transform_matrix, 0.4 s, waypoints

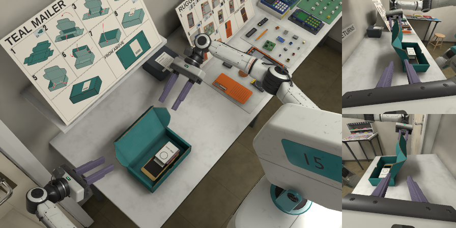R 584 -114 949, -12 88 -46, 98 2 -21, 55. L 577 212 949, -7 -89 -46, -98 -3 21, 36. Base. Camera 124 371 2100, 32 -35 -88, -74 -68 0
right matrix: 0.172 0.978 -0.120 0.584 0.477 0.024 0.879 -0.114 0.862 -0.209 -0.462 0.949; gripper: 0.055
left matrix: 0.197 -0.978 -0.070 0.577 -0.464 -0.031 -0.885 0.212 0.863 0.207 -0.460 0.949; gripper: 0.036
base: 0.000 0.000 0.000

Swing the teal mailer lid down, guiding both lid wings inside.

right matrix: 0.172 0.978 -0.119 0.584 0.476 0.024 0.879 -0.114 0.863 -0.208 -0.461 0.949; gripper: 0.049
left matrix: 0.198 -0.978 -0.070 0.577 -0.465 -0.031 -0.885 0.212 0.863 0.207 -0.460 0.949
